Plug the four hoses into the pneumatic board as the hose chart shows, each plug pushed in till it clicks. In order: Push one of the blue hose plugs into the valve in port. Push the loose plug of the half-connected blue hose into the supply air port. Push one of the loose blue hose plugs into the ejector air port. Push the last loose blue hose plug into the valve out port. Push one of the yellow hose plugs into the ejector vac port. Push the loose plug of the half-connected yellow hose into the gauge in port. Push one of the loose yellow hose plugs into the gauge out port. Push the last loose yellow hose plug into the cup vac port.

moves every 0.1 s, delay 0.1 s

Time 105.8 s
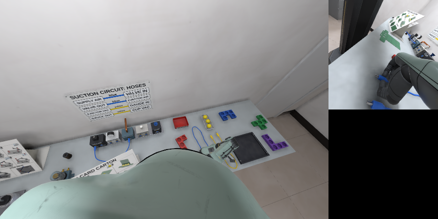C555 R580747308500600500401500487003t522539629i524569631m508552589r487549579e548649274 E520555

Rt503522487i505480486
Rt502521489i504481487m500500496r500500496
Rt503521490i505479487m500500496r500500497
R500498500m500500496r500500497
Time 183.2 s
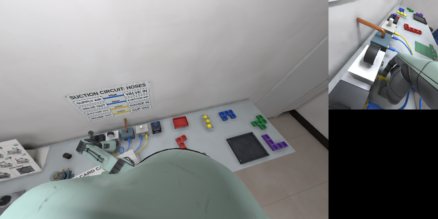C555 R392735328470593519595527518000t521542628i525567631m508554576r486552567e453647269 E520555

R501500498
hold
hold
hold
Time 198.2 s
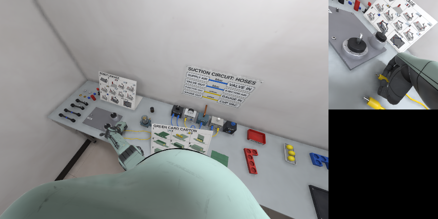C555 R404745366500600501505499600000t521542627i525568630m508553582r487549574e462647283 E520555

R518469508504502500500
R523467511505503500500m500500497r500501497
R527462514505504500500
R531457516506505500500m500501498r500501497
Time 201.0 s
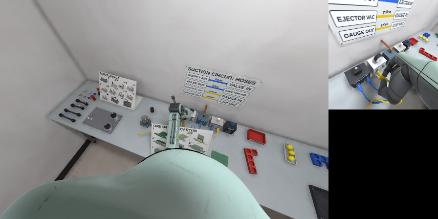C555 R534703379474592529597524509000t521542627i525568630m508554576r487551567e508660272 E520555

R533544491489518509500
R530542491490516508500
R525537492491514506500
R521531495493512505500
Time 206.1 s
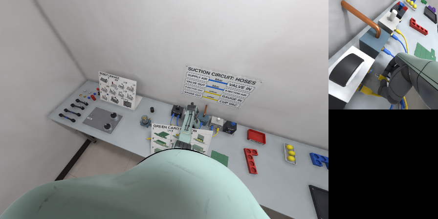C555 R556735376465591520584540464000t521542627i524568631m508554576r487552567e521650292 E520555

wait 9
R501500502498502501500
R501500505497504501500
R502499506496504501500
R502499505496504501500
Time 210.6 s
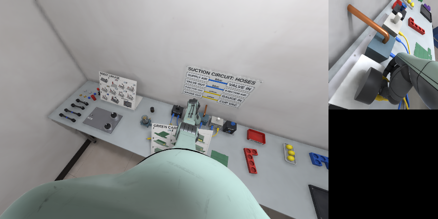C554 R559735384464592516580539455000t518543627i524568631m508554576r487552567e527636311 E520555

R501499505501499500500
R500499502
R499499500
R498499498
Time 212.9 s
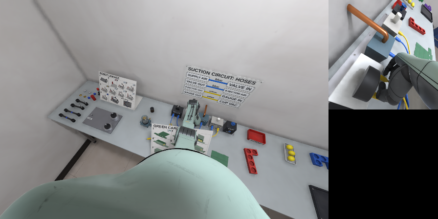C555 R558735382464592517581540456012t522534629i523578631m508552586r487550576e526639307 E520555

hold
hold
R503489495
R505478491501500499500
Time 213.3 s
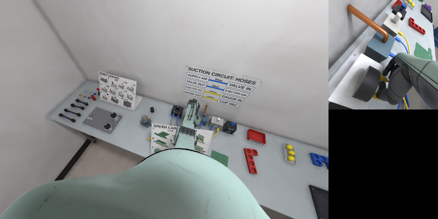C555 R558734382464592517581540456011t522535629i523577630m508553589r487548579e526639307 E520555

R498476494503497495500
R488478499505494491500
R483479502506492489500
R476477505507490487500
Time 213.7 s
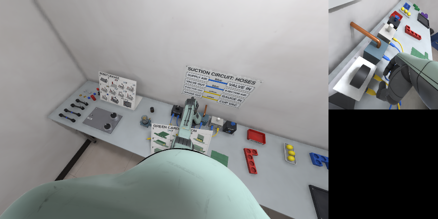C555 R556724381472594520587534463011t522535629i523577630m508553589r487548579e520648297 E520555

R467474507509487484500
R460471508510485482500t501498500i500502500
R453469508509483482500
R448468509508481483500t500498500
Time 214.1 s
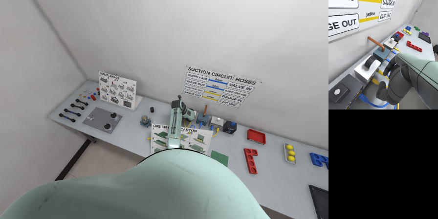C555 R543712384490595528598514485012t522534629i523578631m508553589r487548579e509656284 E520555

R445469509506480485500
R444472508504479488500
R443475505502479491500
R441479502501479493500
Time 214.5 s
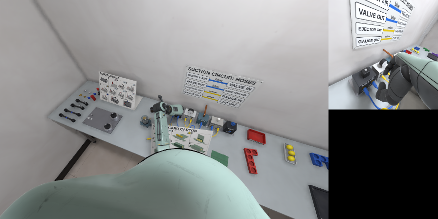C555 R520698388501594534598493516014t522533629i523579631m508553589r487548579e501659275 E520555

R440484499500478493500
R439489496498478494500
R438495492496477494500
R439501488495476494500
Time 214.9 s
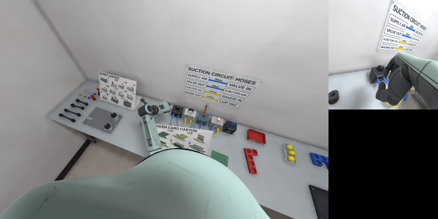C555 R493692387500594533587483546014t522533629i523579631m508553589r487548579e495661270 E520555

R442507481492475493500
R447512475489475491500
R455519470486475490500
R465524466483476491500
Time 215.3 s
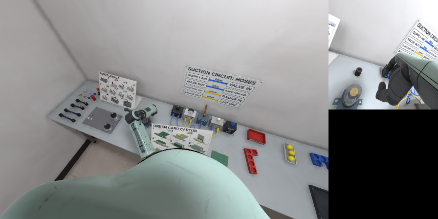C555 R469696377504598520562482577014t522533629i523579631m508553589r487548579e492661266 E520555

R477526463480477491500
R487526462479479491500
R497524462480481493500
R503521465482484495500
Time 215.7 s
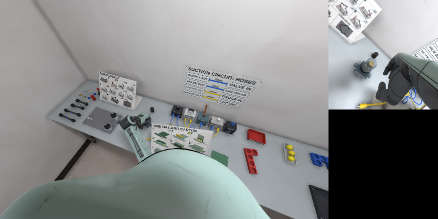C555 R461707360515599495532500595014t522533629i523579631m508553589r487548579e492662261 E520555

R506515473486489498500
R506510482490493499500
R503504491
R500501498498499500500
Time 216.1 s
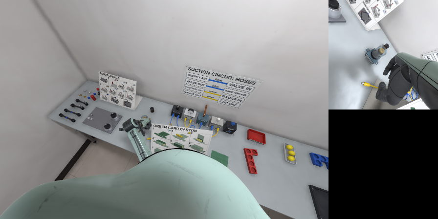C555 R463712349521596480517516597014t522533629i523579631m508553589r487548579e495663258 E520555

hold
R500500500
R500501500
R500506500e500506500
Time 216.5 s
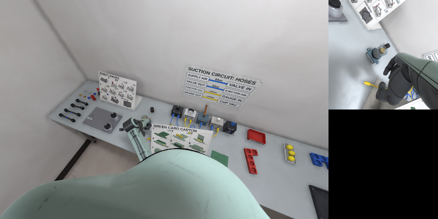C555 R463712349521596479517517597014t522533629i523579631m508553589r487548579e495663258 E520555

R500513500e500514500
R500520500e500520500
R500525500e500521499
R500526500e500521499
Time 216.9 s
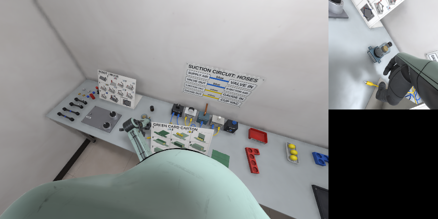C555 R463713349521596479517517597014t522533629i523579631m508553589r487548579e495662258 E520555

R500523500e500521500
R500520500e500521500
R500520500e500521500
R500519500e500521500
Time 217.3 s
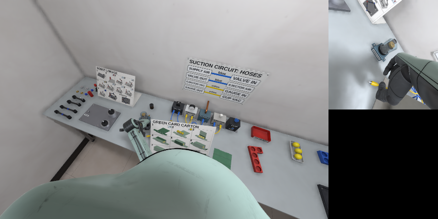C555 R463714349521596479517517597014t522533629i523579631m508553589r487548579e495662258 E520555

R500515500e500521500
R500507500e500513500
hold
hold
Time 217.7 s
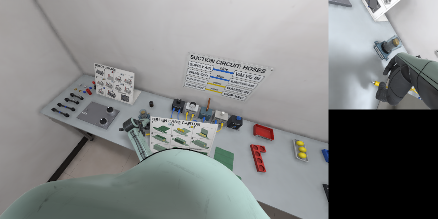C555 R463712349521596479517517597014t522533629i523579631m508553589r487548579e495663258 E520555

hold
hold
R506511498500499501500
R512521496
R512522495500499501500
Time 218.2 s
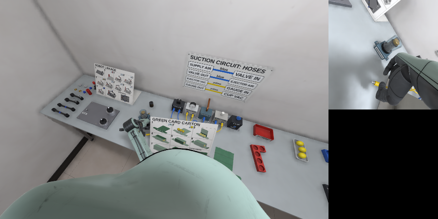C555 R464714349521596480516517597014t522533629i523579631m508553589r487548579e496663257 E520555

R508518497
R505516497
R503514497
R502508498
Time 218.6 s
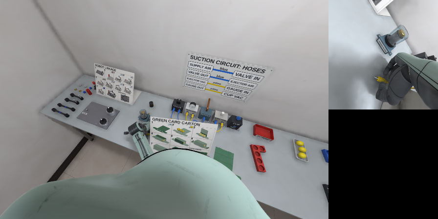C555 R468723347520596479515518597014t522533629i523579631m508553589r487548579e498664254 E520555

R501504498
Rt500503500i500498501
Rt500505500i500497501
Ri500497501
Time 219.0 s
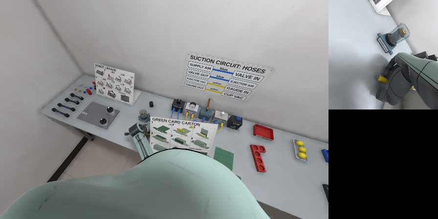C555 R468724347520596481515516597013t522534629i523578629m508553589r487548579e498664253 E520555

Rt500503500i500497501
Ri500497501
Rt500502500i500497501
Rt500502500i500497501
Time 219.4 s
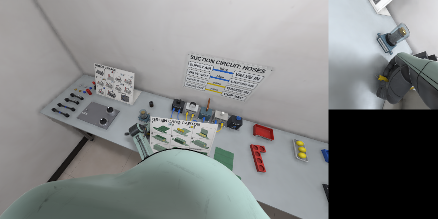C555 R468724347520596481515517597006t522538629i524574629m508553589r487548579e498664253 E520555

Rt500502500i500497501
Rt500503500i500497501
Rt500499500i500501501
Rt501508496i501494497m500500498r500500499
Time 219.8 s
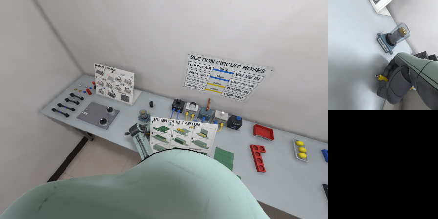C555 R468724347520596481515517597003t522540629i524571630m508553589r487548579e498664253 E520555

Rt502516491i503486492m500500496r500500496
Rt503522487i504481488
Rt502519490i504481489m500500496r500500496
Rt502519491i504480488m500500496r500500497
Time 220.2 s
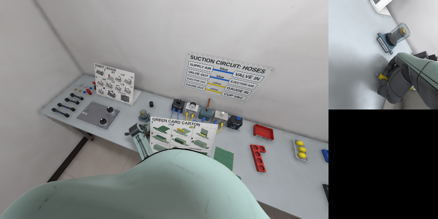C555 R468724347520596480515517597000t523543626i525570629m508553586r487548576e498664253 E520555

Rm500500496r500500497
Rm500500496r500501497
Rm500500496r500501497
hold
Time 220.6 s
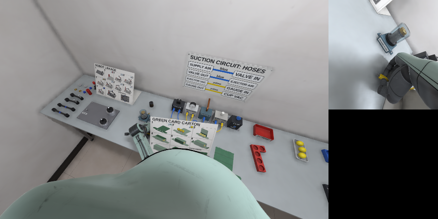C555 R468724347520596480515517597000t523544627i524570629m508553581r487549572e498664253 E520555

Rm500500497r500501497
hold
Rt502518491m500501498r500501498
hold
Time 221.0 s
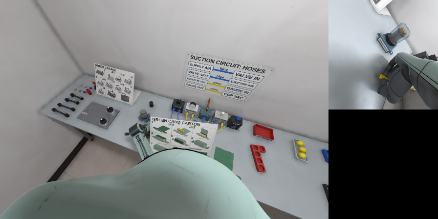C555 R468724347520596480515517597000t523544627i524570629m508553577r487550569e498664253 E520555

Rm500501499r500502499
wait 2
R497490502501501500500
R494476506503502500500
R490462513509504501500i504479486
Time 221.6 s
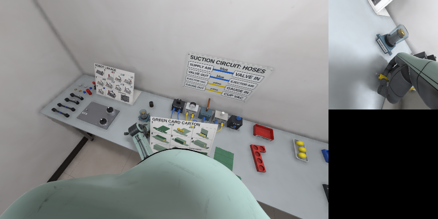C555 R467721348519596482516515598000t523544627i524570630m508554576r487552567e498664253 E520555

R487456517514507502500t502516493i504481488
R488450521517508504500t501513494i503483489
R491446524519509507500t502516493i503481488
R496445526518510509500t502518491i503479486
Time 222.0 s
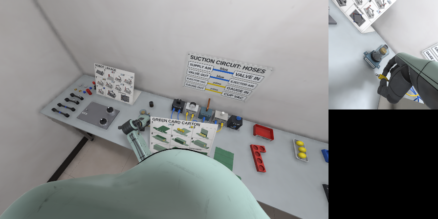C555 R462701357513599502526495596000t523544627i527570630m508554576r487552567e497664254 E520555

R501446528517511510500
R506446529516512511500
R511447529513513511500t503518491
R518448528511515511500
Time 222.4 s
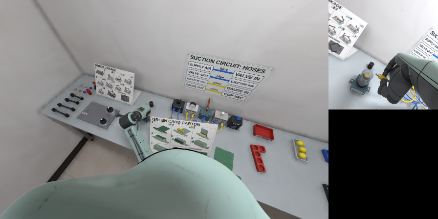C555 R463677370500597525544478587000t522544627i525570630m508554576r487552567e494663258 E520555

R525450527509516510500t503514494i504482488m500500499
R531453525506517509500t502510496i503486491r500500499
R536455524504518508500t502511495i504485490
R541459521503518506500t502514494i504483488
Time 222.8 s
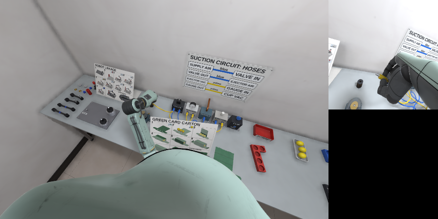C555 R474655382493593537568477570000t523543627i526570630m508554575r487552567e491660270 E520555

R545461519502518504500t502516492i499481487
R549466515501518504500t504519491i496481487r500500501
R552471511501518503500i503479486m500500501
R556477507500516501500t504518491
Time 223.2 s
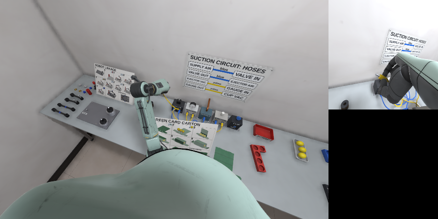C555 R495639390496591541586482548000t522544627i525570630m508554575r487552567e490654286 E520555

R559483503500515500500i505479485
R561492498500513499500
R561499493499511499500
R561505489499509498500
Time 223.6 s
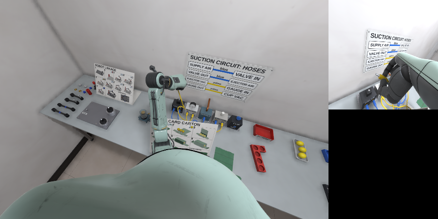C555 R522633390504591541594483529000t522543627i524570630m508554576r487552567e497650295 E520555

R560509487499507497500
R558513486499506496500
R558515485499505495500
R557518484498504495500
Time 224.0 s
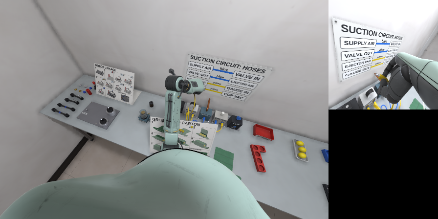C555 R548637384511591539596480520000t522543627i524570630m508554576r487552567e507652292 E520555

R556519483498504496500
R556520483498504496500
R556521483498504496500
R555523482498504496500
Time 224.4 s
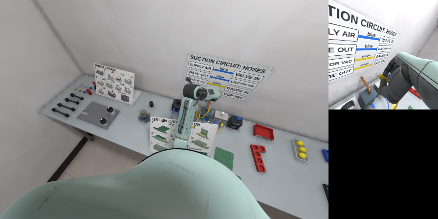C555 R574645377518592535596475515000t522543627i524570630m508554576r487552567e515655285 E520555

R554524482498504497500
R553527482498504498500
R552529481498505500500
R549533480499507502500
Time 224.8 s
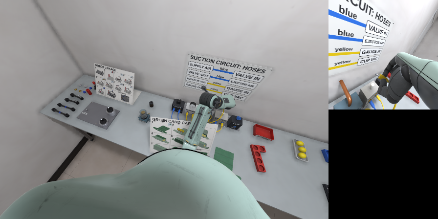C555 R598657369522593531596474510000t522543627i524570630m508554576r487552567e521656279 E520555

R547536480499508504500
R542541479498509509500
R538544478498511513500
R534548478498513517500t503518492i505479484
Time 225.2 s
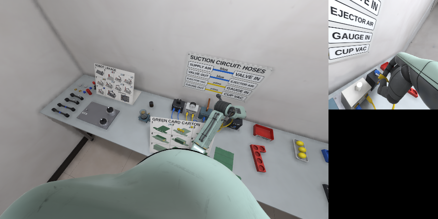C555 R618673359515595526599485498000t523543627i524569630m508554576r487552567e529655277 E520555

R529551478497514520500
R522547480496513520500
R517541483496512518500
R514537485496511517500
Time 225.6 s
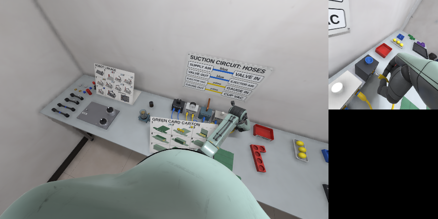C555 R628695350491597521597514478000t523543628i524569630m508554576r487552567e540650280 E520555

R512532487495509515500
R510528490495508513500
R508523496497506509500
R506518504499502504500
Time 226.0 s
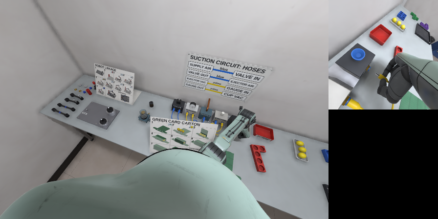C555 R632709345471594517587533464000t523543628i524569630m508554576r487552567e553641286 E520555

R503510506
R501503504
Rt502515494i505481485m500500499
Rt501511496i504484488m500500498r500500499
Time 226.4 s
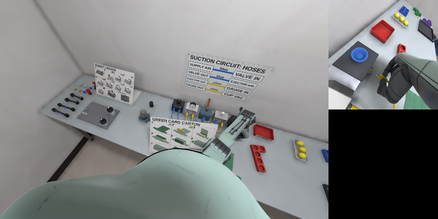C555 R634713346470594517586535463000t523543628i524569630m508554576r487552567e558636289 E520555

Rt501506499i503488491m500501498r499501498
Rt500505499i502489492r500500499
Rm500500501
Ri502490493
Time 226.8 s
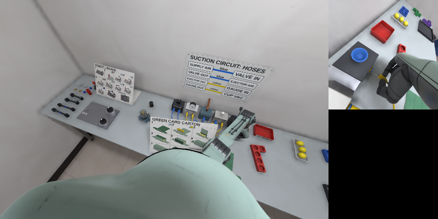C555 R634713346470594517586535463002t524541629i524569629m508555574r486552566e558636289 E520555

hold
R501499501500499500500
R502498502500496500500
R503497503500495500500
